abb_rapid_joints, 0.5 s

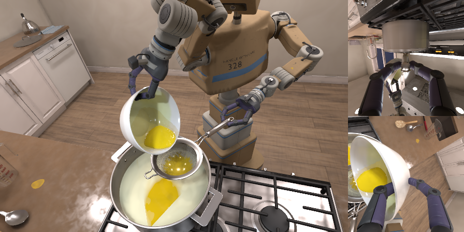R joints 144 -3 92 64 69 74 -22, 285 -602 1303, -27 -54 -80, -89 -18 42, 0, tips 0 -5 145, 0 11 144. L joints 79 -16 -89 73 -7 -9 -12, 366 -326 1096, 16 -98 -14, 99 16 -1, 14, tips 0 15 145, 0 -16 145. Torso joints 489. Camera 751 -677 1631, -68 26 -69, 47 87 -13
T_ROB_R: MoveAbsJ [143.8,-3.3,92.0,64.5,68.9,73.9,-22.0], vmax, fine, tool0;
T_ROB_R: g_MoveTo 0.0;
T_ROB_R: Set_thumb [0.0,-4.9,144.7];
T_ROB_R: Set_index [0.0,10.7,143.9];
T_ROB_L: MoveAbsJ [78.8,-15.6,-89.2,72.9,-6.5,-9.2,-11.6], vmax, fine, tool0;
T_ROB_L: g_MoveTo 13.9;
T_ROB_L: Set_thumb [0.0,14.6,145.0];
T_ROB_L: Set_index [0.0,-16.0,145.4];
Set_torso [488.7];

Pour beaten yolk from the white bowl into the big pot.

T_ROB_R: MoveAbsJ [142.8,-3.5,89.8,65.0,69.4,72.5,-23.0], vmax, fine, tool0;
T_ROB_R: Set_thumb [0.0,22.6,125.1];
T_ROB_R: Set_index [0.0,-24.1,120.3];
T_ROB_L: MoveAbsJ [78.8,-15.6,-89.2,73.0,-6.5,-9.3,-11.6], vmax, fine, tool0;
T_ROB_L: g_MoveTo 0.2;
T_ROB_L: Set_thumb [0.0,-14.7,127.8];
T_ROB_L: Set_index [0.0,25.7,118.9];
